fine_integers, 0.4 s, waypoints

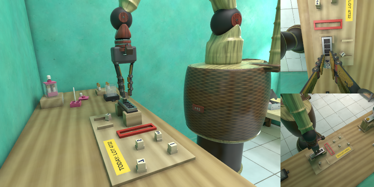R 496 -132 128, 0 0 -100, 98 -19 0, 18. Camera 811 464 295, -52 -81 -26, -83 55 -4
49552,-13224,12850,24251,19966,11,1766

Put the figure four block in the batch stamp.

49711,-13107,11767,24251,19971,23,42
